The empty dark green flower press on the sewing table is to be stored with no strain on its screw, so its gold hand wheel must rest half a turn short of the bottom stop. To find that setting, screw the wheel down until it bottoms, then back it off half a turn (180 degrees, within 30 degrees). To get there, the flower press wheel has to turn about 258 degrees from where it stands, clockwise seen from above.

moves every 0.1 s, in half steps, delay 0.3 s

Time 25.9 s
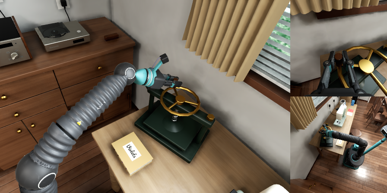C545 R543616392586538533535500406018e434628303

hold
hold
hold
R507500495
R509500496
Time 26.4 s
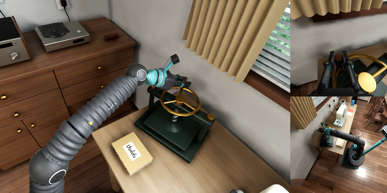C545 R551616392586538533536500407018e440630307

R511500494
R511500494
R513500494
R514500492
R514500492
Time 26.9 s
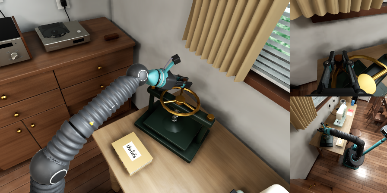C545 R552616391586538533536500407018e440630307

R514500490
R514500490
R514500490
R512500490
R514500488
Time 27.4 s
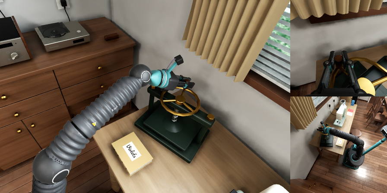C545 R554616391586538533536500407018e441631307

R500500498500500500500
R500500498
hold
hold
R503500496
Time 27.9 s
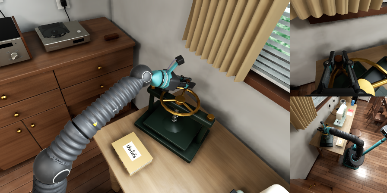C545 R555616391586538534536500407018e442631307

hold
R498500498
R486500508
R467500514
R435500512
R412500504
R406500483
R415500464
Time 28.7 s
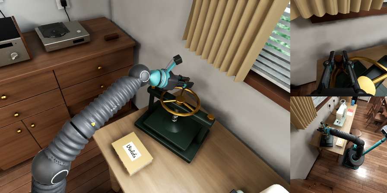C545 R553616391586538534536500407018e441631307

R427500446
R439500432
R456500417
R474500408
R498500402
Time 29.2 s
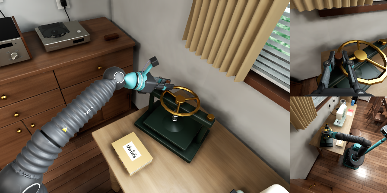C545 R531616385586537535538500407019e426626294

R522500400
R547500411
R558500427
R549500452
R536500472
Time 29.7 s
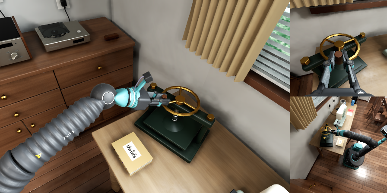C545 R528616364586537536538500408019e414625279

hold
hold
hold
R500500500500500500500
hold
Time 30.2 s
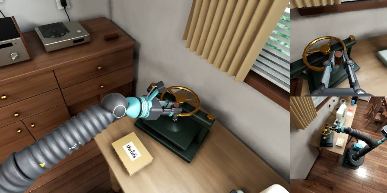C545 R536616355586538534537500407018e413625279

hold
R500500498
R500500500500500500513
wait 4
R500500498
R498498498500500500538
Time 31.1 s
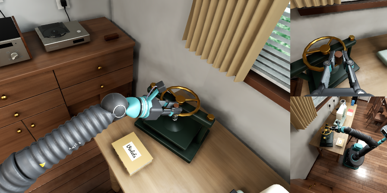C545 R536616355586538534537500407020e414625279

R485490491500502500500
R468482484500502500540
R445470476500502500540
R428460471
R419454467
